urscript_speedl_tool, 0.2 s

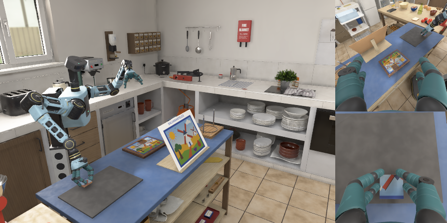R -468 799 1178, 37 89 -26, -57 0 -82, 22, tips 19 -21 129, 19 17 128, -19 34 131, -19 -32 131. L -274 412 1885, 30 58 -76, -95 13 -27, 112, tips 19 66 131, 19 -66 131, -19 -66 131, -19 66 131. Base. Camera 848, -1 32 95, 100 2 0

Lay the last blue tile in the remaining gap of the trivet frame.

speedl(in_tool([0.024, -0.032, -0.016, 0.00, 0.00, 0.00]), a=5) # right
rq_move(205) # right
set_thumb([0.000, 0.000, 0.000]) # right
set_index([0.000, 0.000, 0.000]) # right
set_middle([0.000, 0.000, 0.000]) # right
set_ring([0.000, 0.000, 0.000]) # right
speedl(in_tool([0.000, 0.000, 0.000, 0.00, 0.00, 0.00]), a=5) # left
rq_move(0) # left
set_thumb([0.000, 0.000, 0.000]) # left
set_index([0.000, 0.000, 0.000]) # left
set_middle([0.000, 0.000, 0.000]) # left
set_ring([0.000, 0.000, 0.000]) # left
set_base([0.000, 0.000, 0.00])
